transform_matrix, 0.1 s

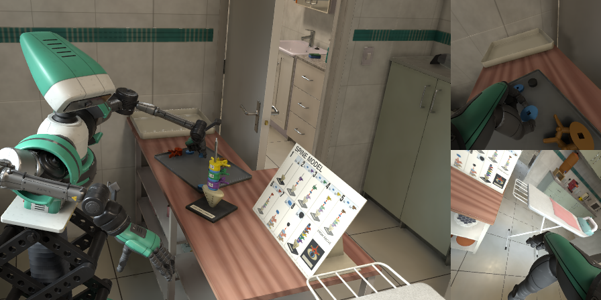R 371 -455 227, 0 0 -100, 100 0 0, 96, tips 15 -12 123, 21 106 124, 4 106 125, -13 107 122, -28 104 102. L 487 601 47, 31 19 -93, 51 -86 -1, 15, tips 15 -26 124, 15 -68 125, 7 -44 64, -10 -41 57, -22 -41 51. Base. Camera 495 -1348 958, 5 91 -41, 100 -2 7
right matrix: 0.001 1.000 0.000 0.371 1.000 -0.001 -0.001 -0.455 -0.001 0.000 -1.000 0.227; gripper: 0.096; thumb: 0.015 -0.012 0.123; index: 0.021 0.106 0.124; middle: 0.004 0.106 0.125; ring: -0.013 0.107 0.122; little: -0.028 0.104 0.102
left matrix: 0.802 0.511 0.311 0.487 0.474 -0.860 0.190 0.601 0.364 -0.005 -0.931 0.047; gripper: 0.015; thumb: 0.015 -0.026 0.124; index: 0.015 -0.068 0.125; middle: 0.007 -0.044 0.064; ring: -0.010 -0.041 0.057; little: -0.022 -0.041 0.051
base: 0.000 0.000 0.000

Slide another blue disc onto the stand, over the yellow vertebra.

right matrix: 0.001 1.000 0.000 0.370 1.000 -0.001 0.000 -0.456 0.000 0.000 -1.000 0.227
left matrix: 0.865 0.374 0.336 0.489 0.346 -0.928 0.141 0.581 0.364 -0.005 -0.931 0.101; gripper: 0.001; thumb: 0.015 -0.030 0.124; index: 0.016 -0.065 0.125; middle: 0.007 -0.044 0.066; ring: -0.010 -0.042 0.058; little: -0.021 -0.041 0.053
